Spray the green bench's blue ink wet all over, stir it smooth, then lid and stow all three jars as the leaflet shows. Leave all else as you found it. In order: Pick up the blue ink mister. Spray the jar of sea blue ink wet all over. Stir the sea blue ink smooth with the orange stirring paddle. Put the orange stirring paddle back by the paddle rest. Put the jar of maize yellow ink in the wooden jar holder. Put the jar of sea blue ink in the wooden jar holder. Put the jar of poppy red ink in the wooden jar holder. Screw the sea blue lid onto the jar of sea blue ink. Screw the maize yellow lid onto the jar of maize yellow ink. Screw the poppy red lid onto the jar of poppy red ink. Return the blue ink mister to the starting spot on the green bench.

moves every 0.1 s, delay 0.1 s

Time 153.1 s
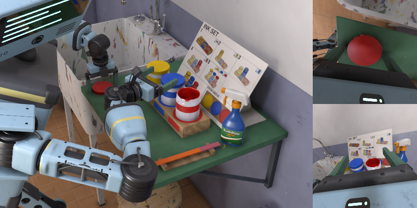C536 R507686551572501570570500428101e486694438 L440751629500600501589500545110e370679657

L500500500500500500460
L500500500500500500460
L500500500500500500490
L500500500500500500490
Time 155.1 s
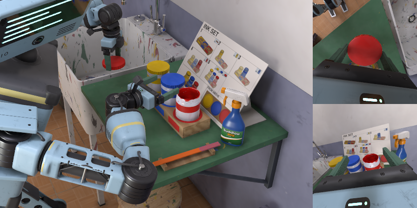C536 R509697553577501564564500423101e485701443 L456711618500600500522500597092e388673657

R504520504500504500500 L540469472500455500500e550482485
R504521504500504500500 L545481468501456499500e552481479
R504520504500504500500 L548491465501456499500
R504519504501503500500 L550498464500456499500
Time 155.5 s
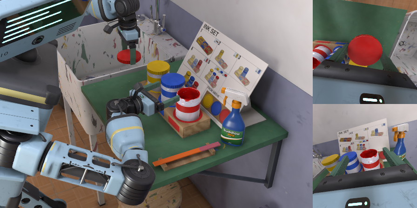C536 R511706555580500560560500420101e484707447 L474699605499600501457499590092e411665650

R503520504500503500500 L551501464500456499500
R503519504500504500500 L552502464501457499500
R503519504500504500500 L552503463501457499500e544492458
R504519504500503500500 L551506464500457499500e541494455
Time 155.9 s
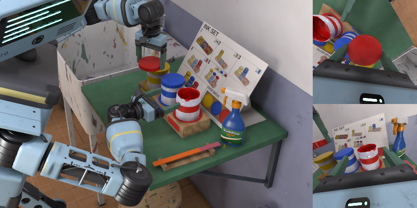C536 R512715557583500555555500417101e481712450 L496699589499600501411499546092e433662635

R504519504500503500500 L551509464500457499500e538497451
R503519504500504500500 L549513466501458499500
R503517504500504500500 L546515468501460498500
R502515503500503500500 L538520474501467498500
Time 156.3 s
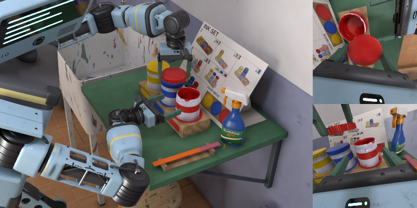C536 R514723558586500551551500414101e479717454 L517703573499600500401499484092e450660614

R502510502 L528521482500476499500
R501506502500501500500 L516517491500486499500
R500503502 L507512497500494499500
L502506500
